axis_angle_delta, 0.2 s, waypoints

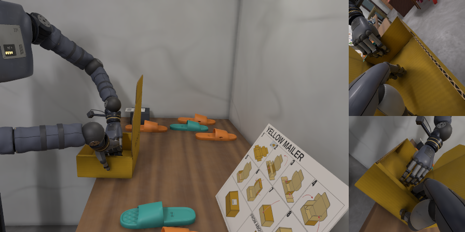R 476 -32 47, 15 20 -97, -18 97 17, 7, tips 16 37 121, 21 59 124, 3 59 124, -13 59 121, -28 60 109. L 433 137 15, 17 2 -99, -17 99 -1, 96, tips 16 9 123, 21 -106 124, 4 -106 125, -12 -107 122, -28 -105 102. Base. Camera 838 -965 529, -13 95 -28, 99 15 4

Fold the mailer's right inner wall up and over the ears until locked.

right position: 0.1 0.0 -0.3; rotation: 0.09 0.68 -0.73 0.6; gripper: 0.0; thumb: 0.2 2.4 -1.1; index: -0.1 -1.5 -0.7; middle: 0.1 -0.8 -0.4; ring: 0.0 -0.4 -0.2; little: 0.0 -0.4 -0.1
left position: 0.0 0.0 -0.1; rotation: -0.86 0.34 0.38 0.4; thumb: 0.3 -0.2 0.1; index: 0.0 -0.1 0.0; middle: 0.0 0.0 0.0; ring: 0.0 0.0 0.0; little: 0.0 0.0 0.0
base: 0.0 0.0 0.0
